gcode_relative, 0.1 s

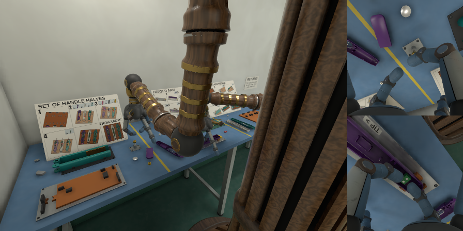R 404 0 824, 0 0 -100, -14 99 0, 18, tips 0 -19 163, 140 0 163, 0 19 163, -142 0 161. L 508 340 908, 0 -1 -100, -34 94 0, 18, tips 0 19 163, 146 0 157, 0 -19 163, -142 0 161. Base. Camera -261 475 1339, 84 -38 -39, -41 -91 2

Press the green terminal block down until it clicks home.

T1 G91 G1 X0.0 Y0.5 Z5.9 A0.0 B0.0 C0.0 S17.7
T1 M100 (ring) -1.2 0.0 -0.9
T2 G91 G1 X0.0 Y0.0 Z0.0 A0.0 B0.0 C0.0 S18.4
